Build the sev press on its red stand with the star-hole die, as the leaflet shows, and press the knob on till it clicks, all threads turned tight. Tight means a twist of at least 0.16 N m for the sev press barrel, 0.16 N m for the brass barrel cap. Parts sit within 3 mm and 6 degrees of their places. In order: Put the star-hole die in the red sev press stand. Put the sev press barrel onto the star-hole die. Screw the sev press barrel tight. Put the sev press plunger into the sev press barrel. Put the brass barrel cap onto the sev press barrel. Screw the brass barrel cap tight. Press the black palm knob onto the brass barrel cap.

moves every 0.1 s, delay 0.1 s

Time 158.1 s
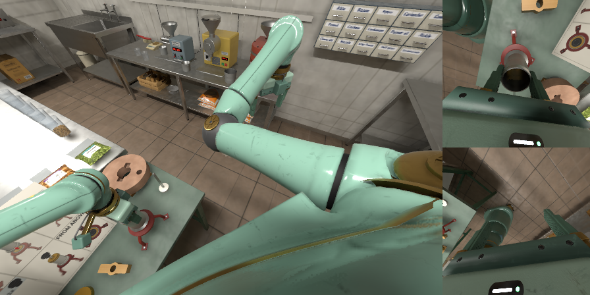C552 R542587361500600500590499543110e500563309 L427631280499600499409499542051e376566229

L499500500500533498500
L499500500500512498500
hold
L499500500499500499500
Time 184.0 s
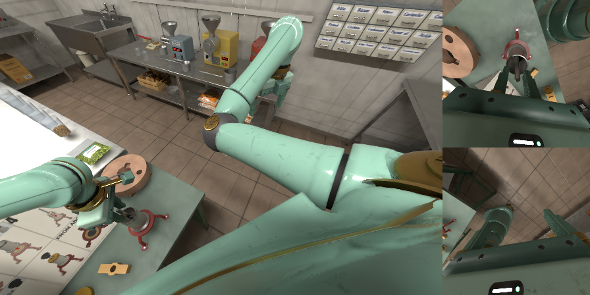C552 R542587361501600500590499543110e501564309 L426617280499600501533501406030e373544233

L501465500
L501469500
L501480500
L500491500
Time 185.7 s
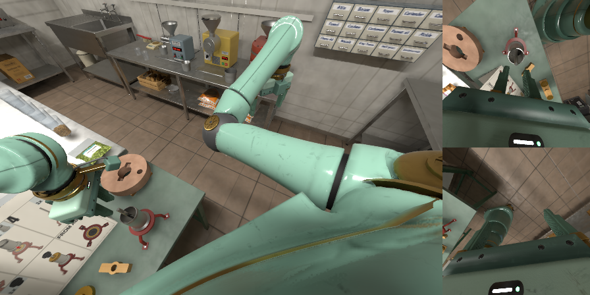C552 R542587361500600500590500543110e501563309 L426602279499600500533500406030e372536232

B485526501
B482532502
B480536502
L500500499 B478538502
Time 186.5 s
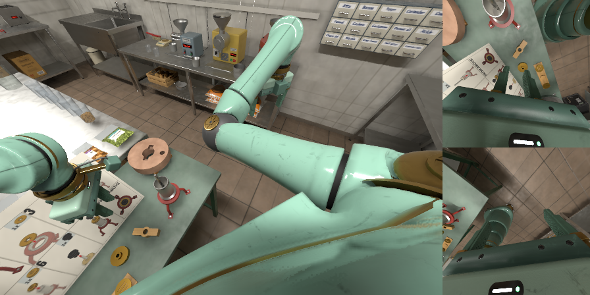C552 R542587361501600501590499543110e501564309 L426603280499600500533500406030e372536232

B481534502
B483529502
B487523502
B491516501
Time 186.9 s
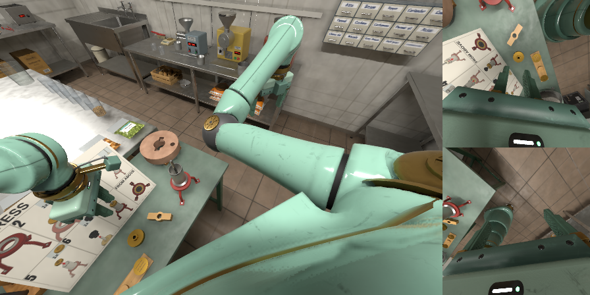C552 R542587361501600501590499543110e502564311 L426603280499600500533500406030e373536234

B495509500
hold
hold
hold
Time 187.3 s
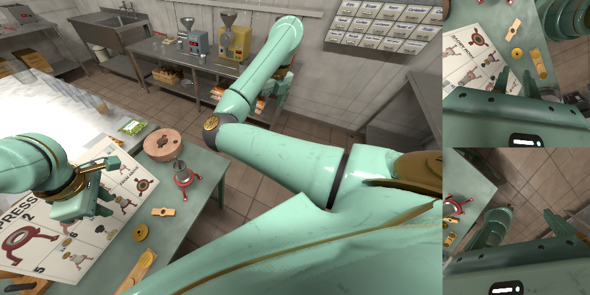C552 R542587361501600501590499543110e501564309 L426603280499600500533500406030e372536232

hold
hold
L500504498500498500508
L499511498500495500538
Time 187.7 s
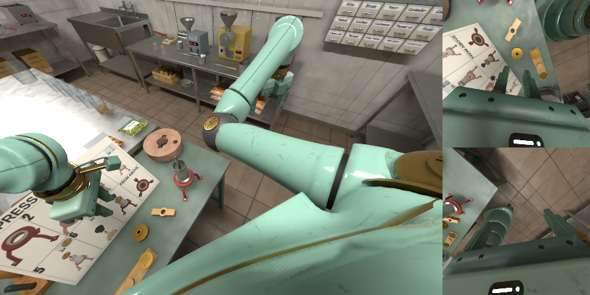C552 R542587361501600500590499543110e501564309 L426603280499600500533500406030e372536232

L498524496500490500500
L497535495500486500518
L497541494500483500500
L497542494500483500500
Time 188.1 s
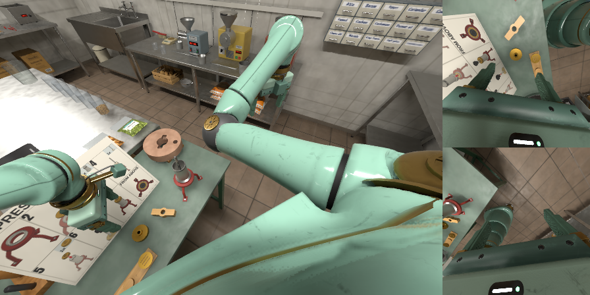C552 R542587361501600500590499543110e501564309 L425614278500600500548500412085e372542231

L498542495500483500500
L498542495500483500500
L497541495501483500500
L496541495501483500500
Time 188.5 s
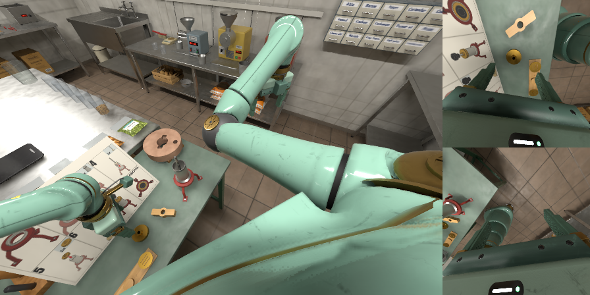C552 R542587361500600500590499543110e501563309 L424635276500600499571500430085e373554230

L496541495500483500500
L496541496500483500500
L496536497501485501500
L496529498501487501500
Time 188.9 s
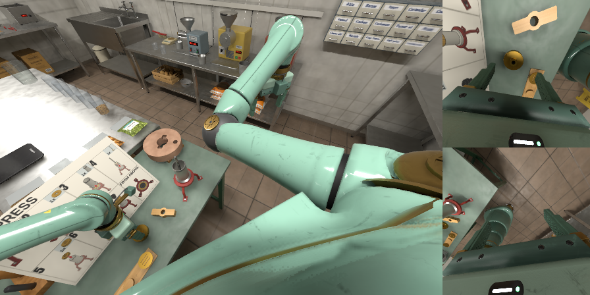C552 R542587361501600500590499543110e501564309 L422652275500600499586500449085e376564229

L497520499501491500500
L497512499501495500500
L498506499500497500500
L499503500500498500500
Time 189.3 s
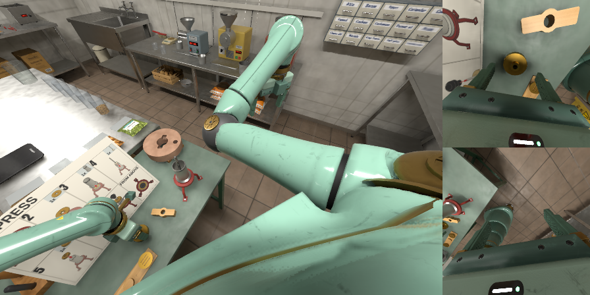C552 R542587361501600500590499543110e501564309 L421658274500600500591500458085e377567228

hold
L500501500
hold
hold
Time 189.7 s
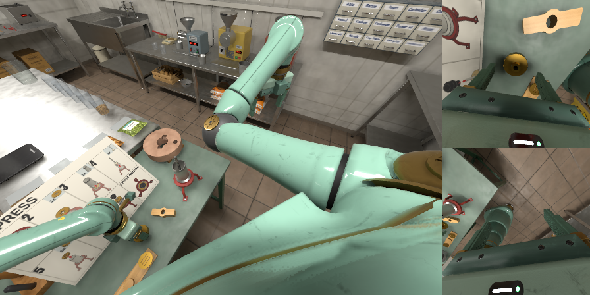C552 R542587361501600500590499543110e501564309 L421659274500600500591500458085e377568228

hold
L499508499500500500494
L498517498
L499521498500500500494
L500519500500500500493
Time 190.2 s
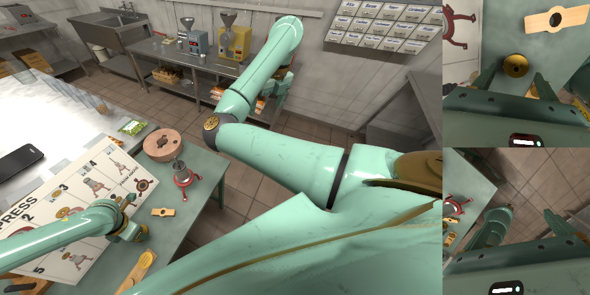C552 R542587361501600500590499543110e501564309 L420664274500600500591500458072e378571229

L500514500
L500510499
L500505500
L500502500
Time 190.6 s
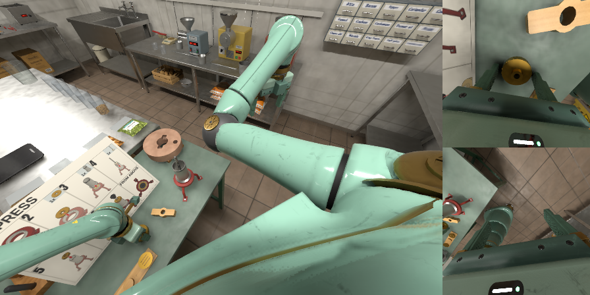C552 R542587361501600500590499543110e501564309 L420669274500600500591500458072e380573229

hold
hold
L500500500500500500494
hold
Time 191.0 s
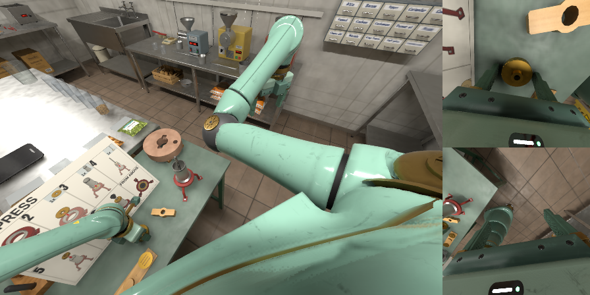C552 R542587361501600500590499543110e501564309 L420670274500600500591500458070e380574229

L501499500500500500494
L501499499
L500500499500500500494
hold
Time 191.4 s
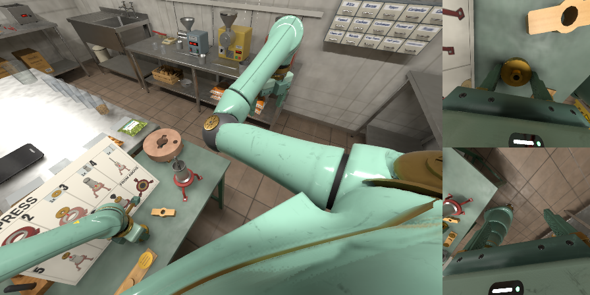C552 R542587361501600500590499543110e501564309 L420670274500600500591500458059e380574229

L500500500500500500494
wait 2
L500494500500497500500
L501486501500493500500
L506472506500486500500
L512459512500479500500
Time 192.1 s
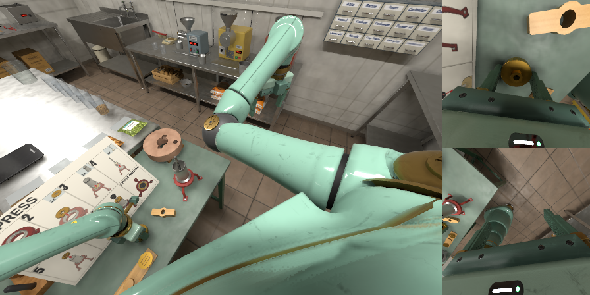C552 R542587361501600500590499543110e501564309 L421666274500600500594500465059e379571229

L516453516500476500500e497480515
L518454519499475500500
L520455520499475500500
L521455521499475500500
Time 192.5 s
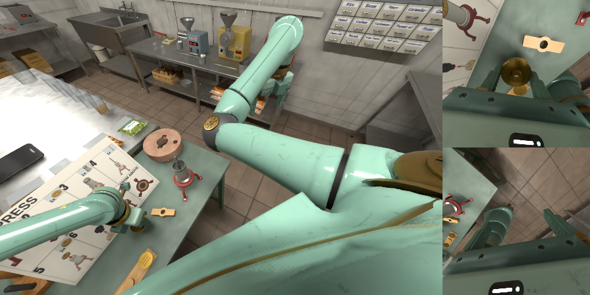C552 R542587361501600500590499543110e501564309 L426649280500600500600500495059e378565234

L521455522500475500500
L521456523500475500500
L522458525499475500500
L522459526499474500500
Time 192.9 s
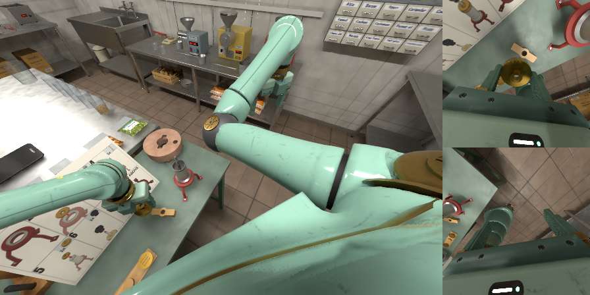C552 R542587361501600500590499543110e501564309 L435631289500600501595500532059e380556244

L522460527500474500500
L523461528500475500500
L523464532500475500500
L523467535500475500500
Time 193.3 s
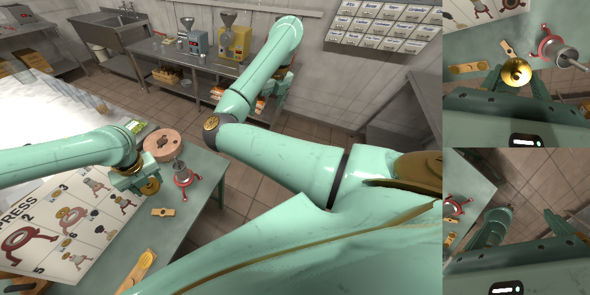C552 R542587361501600500590499543110e501564309 L446612302500600500573500568059e390541260

L523475538500476500500
L522483539500477500500
L517494534501481500500
L511503527501485500500
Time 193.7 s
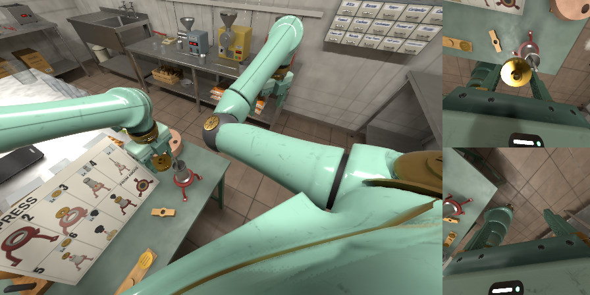C552 R542587361501600500590499543110e501564309 L454603316500600499549501587059e400535269

L506507518501489500500
L503507511501493500500
L501505506501496500500
L500503503
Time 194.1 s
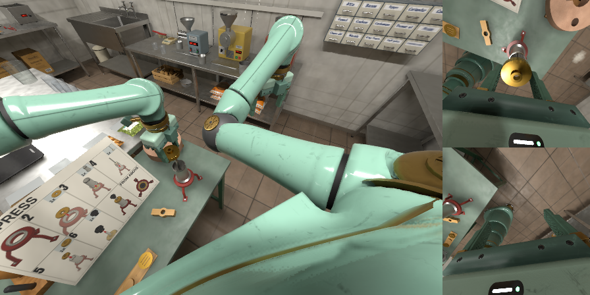C552 R542587361501600500590499543110e501564309 L458605325500600500532500595059e408536274

L500501501
L500500500500500500500
hold
hold
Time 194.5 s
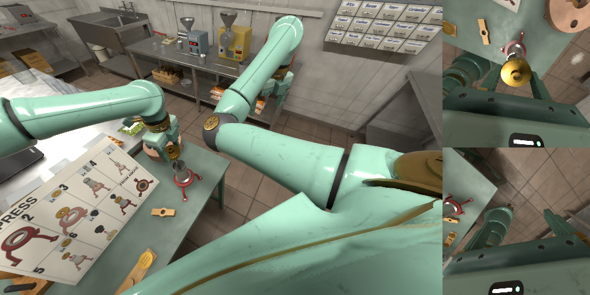C552 R542587361501600500590499543110e501564309 L458606326500600500531500595059e408537274

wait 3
L500499499
hold
L500499499
hold
hold
L502504498
L504509497
L505512497
L504512497
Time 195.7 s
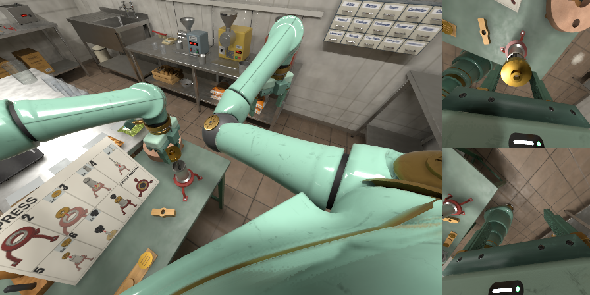C552 R542587361501600500590499543110e501564309 L458608325500600500531500595059e408538274

L502512498
L500513499
L500518499
L499523500
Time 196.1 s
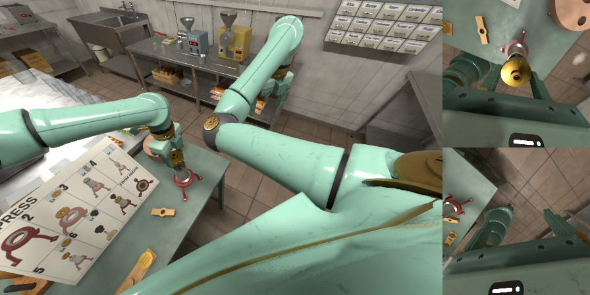C552 R542587361501600500590499543110e501564309 L459615325500600500531500595059e409543274

L499522500
L500518499
L500512499
L500507500
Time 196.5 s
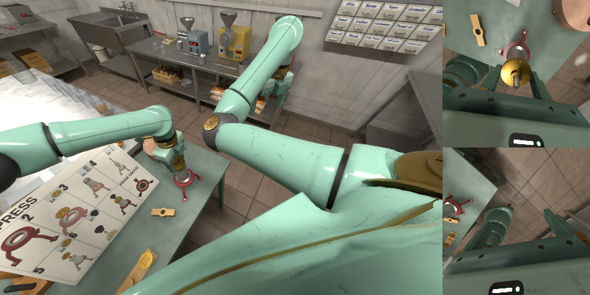C552 R542587361501600500590499543110e501564309 L459623325500600500531500595059e410548274

L500504499
L499502499500504501500
L499502499500523500500
L499502499500544500500
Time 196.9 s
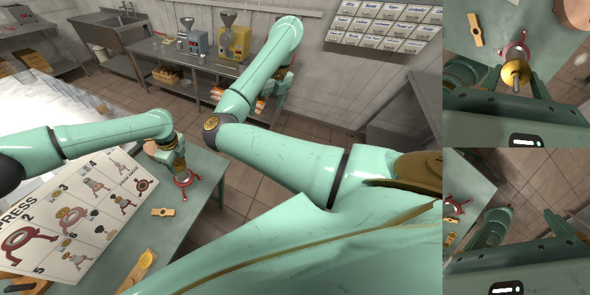C552 R542587361500600500590499543110e501564309 L459625325500600500536500593059e410549274

L498502499501555500500
L498502499501557500500
L498502499501557500500
L498502499501557500500
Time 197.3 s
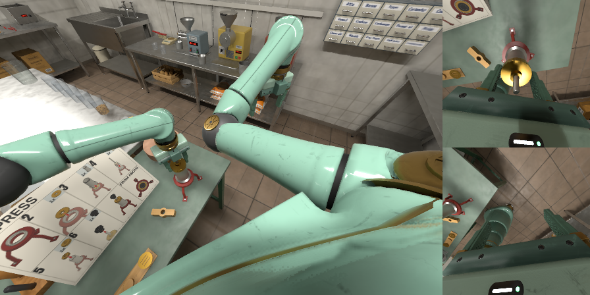C552 R542587361500600500590499543110e501564309 L459625325500600500587500549059e410553273

L498502499501558500500
L498502499501558499500
L498502498500557499500
L498502498500557500500
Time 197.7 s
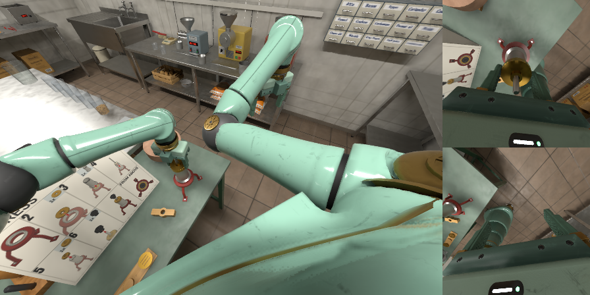C552 R542587361500600500590499543110e500564309 L459625325500600501595500468059e410557272

L498502498500557500500
L498502498500557500500
L498502498500558500500
L498502498501558500500
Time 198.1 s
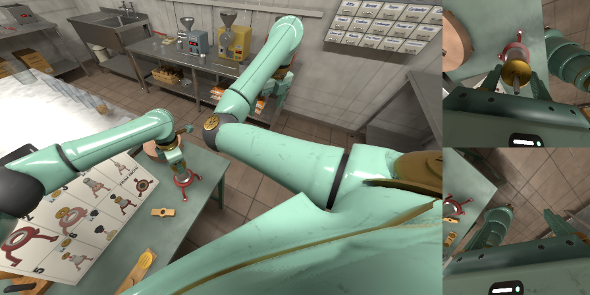C552 R542587361500600500590499543110e501564309 L459625325501600500541500409059e410561271

L498502498501557500500
L498502498501557500500
L498502498500558500500
L498502498500558500500
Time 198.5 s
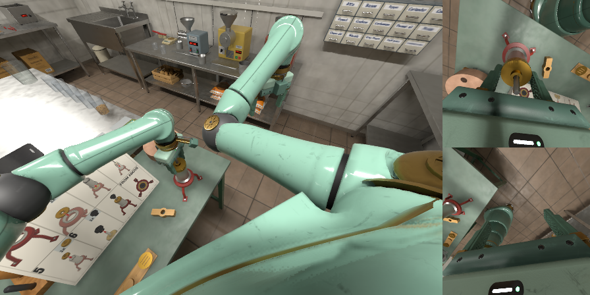C552 R542587361500600500590499543110e500564309 L459625325501600500450501413059e411565270

L498502498501557500500
L498502498501557500500
L498502498501558500500
L498502498501558500500
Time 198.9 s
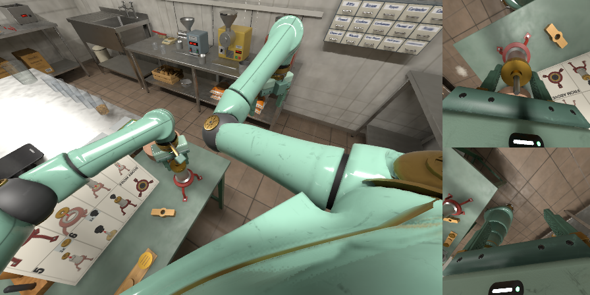C552 R542587361500600500590499543110e500564309 L459625325500600500402500479059e412568269

L498502497500557499500
L498502497500557499500
L498502497500557500500
L498502497500554500500
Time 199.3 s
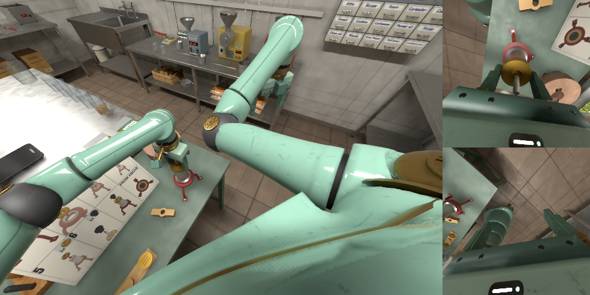C552 R542587361500600500590499543110e500564309 L460625325500600501413500550059e412570268

L497502498499534500500
L497502498499513500500
hold
hold
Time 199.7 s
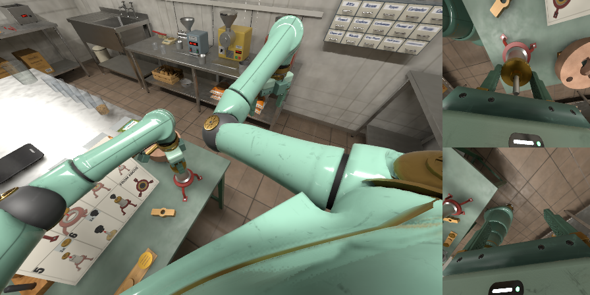C552 R542587361500600500590499543110e500564309 L460625325500600501448500586059e413572268

L498502498
L499502498499500500513
hold
hold
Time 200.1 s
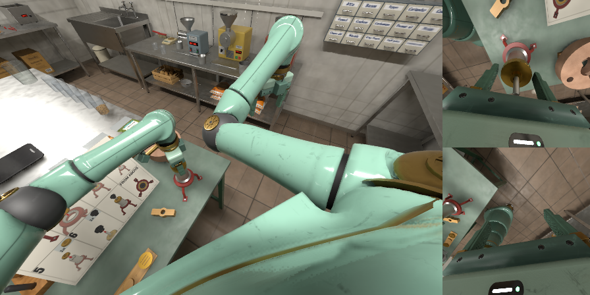C552 R542587361500600500590499543110e501564309 L460626325500600500448500586072e413572268

hold
L501499500500497500500
L500499500500477500500
L500500500500456501500
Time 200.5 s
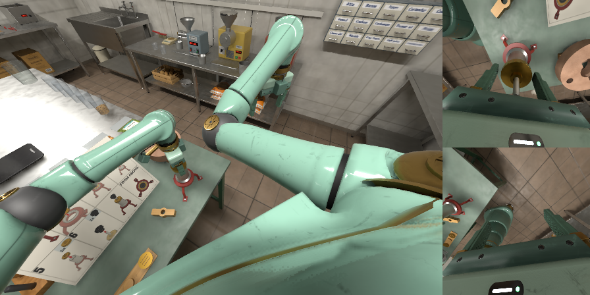C552 R542587361500600500590499543110e501563309 L460626325500600500444500583072e413572268

L500500500499445501500
L501500499499443500500
L500499500500443500500
L499499500500444501500
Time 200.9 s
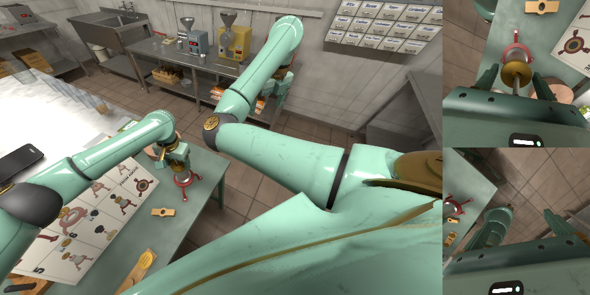C552 R542587361500600500590499543110e501564309 L460626325500600500400500507072e412569269

L500499499499444501500
L501499499499443500500
L501499500500443500500
L500500500499444501500
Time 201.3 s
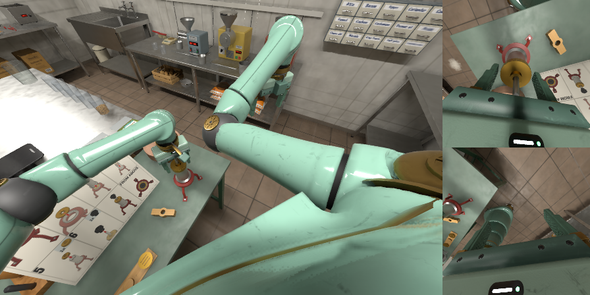C552 R542587361500600500590499543110e501564309 L460626325500600500428500431072e411566270

L500499499499444500500
L500500499499443500500
L500500500499443501500
L501499500499444501500
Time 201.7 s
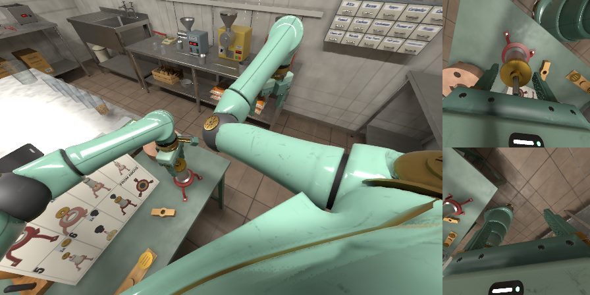C552 R542587361501600500590499543110e501564309 L460626325500600500502500400072e411563271

L501499500500444500500
L500499499500443500500
L499499499499443500500
L500499500499443500500
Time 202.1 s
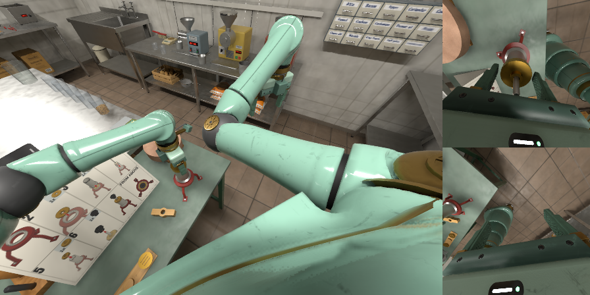C552 R542587361501600500590499543110e501564309 L460626325500600500569500427072e410560271

L501500500499443500500
L501500499499444501500
L500499499499444501500
L500499500499443500500
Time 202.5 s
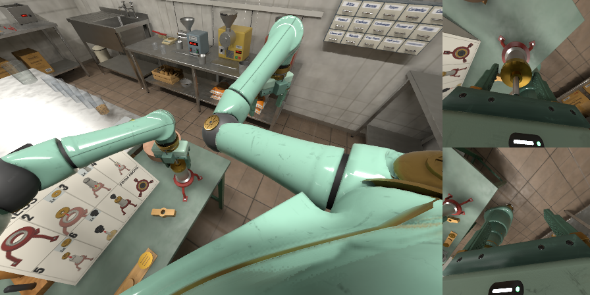C552 R542587361501600500590499543110e501564309 L460626325500600500600500502072e410557272

L500499500500443500500
L500499499500444500500
L500499499499444500500
L500499500499447500500
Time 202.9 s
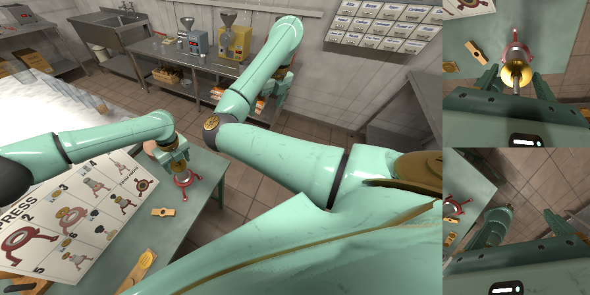C552 R542587361501600500590499543110e501564309 L460626325500600500566500575072e411552273

L501499500500466500500
hold
L500500499
L500500500500500500494
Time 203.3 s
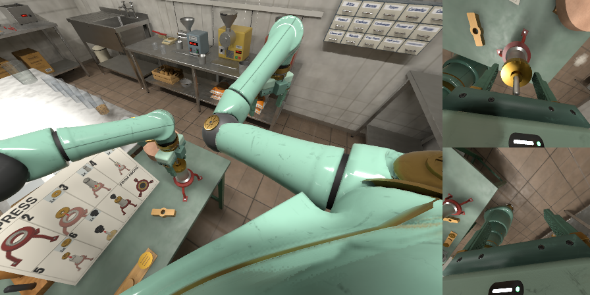C552 R542587361501600500590499543110e501564309 L460626325500600500531500595072e411550274

hold
L500499500500500500494
L500499499
L500499499500501500494
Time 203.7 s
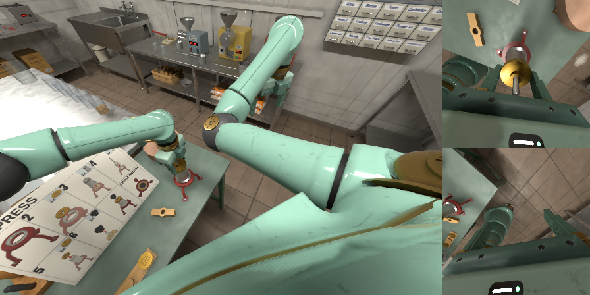C552 R542587361500600500590499543110e501564309 L460626325500600500530500595059e411550274

hold
L500500499500504500494
L500500499500523500500
L500500499500544500500
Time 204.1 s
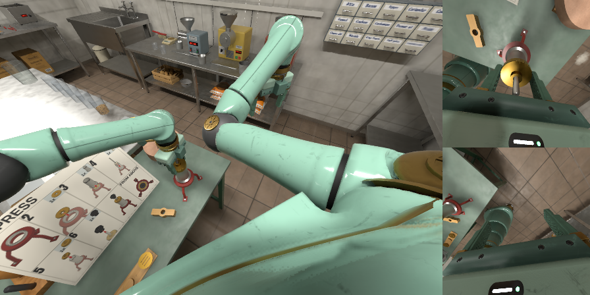C552 R542587361500600500590499543110e501564309 L460626325500600500544500590058e411551274

L500500499501554500500
L500500499501556500500
L500500499501557499500
L500500499501557499500
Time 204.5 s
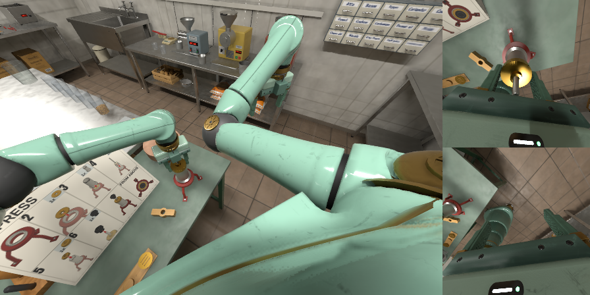C552 R542587361500600500590499543110e501564309 L460626325500600500595501530058e411555273

L500500499501557499500
L500500499501556499500
L500501499500556499500
L500501499500557499500
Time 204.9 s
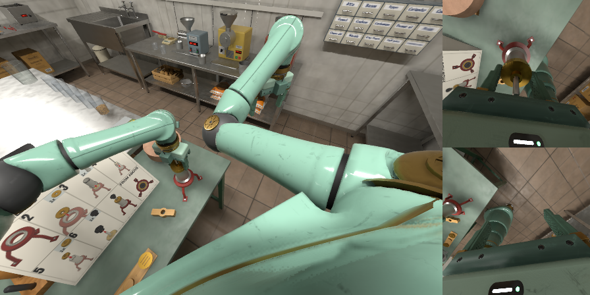C552 R542587361500600500590499543110e501563309 L460626325499600500591501459058e411558272

L500501499500557499500
L500501499500557499500
L500501499500556499500
L500501499500556499500
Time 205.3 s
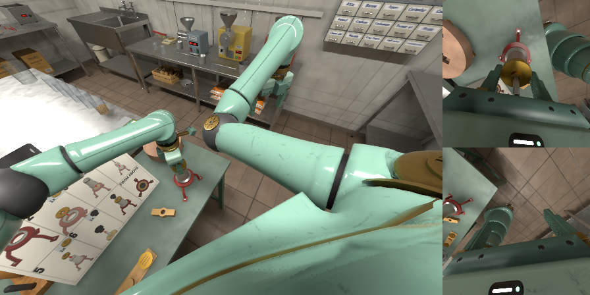C552 R542587361500600500590499543110e501564309 L460626325499600501530501405058e411562271

L500501499500557499500
L500501499500557499500
L500501499500557500500
L500501499500557500500
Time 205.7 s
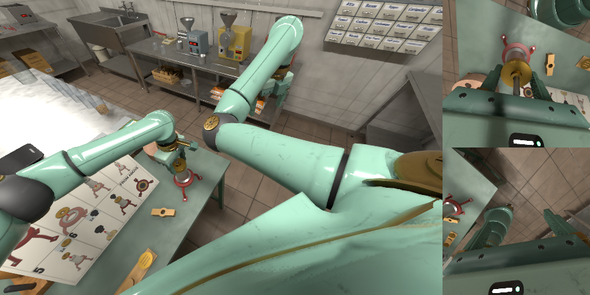C552 R542587361500600500590499543110e501564309 L460626325500600500441500419058e411566270

L500501499501557500500
L500501499501556499500
L500501499501556499500
L500501499501557499500
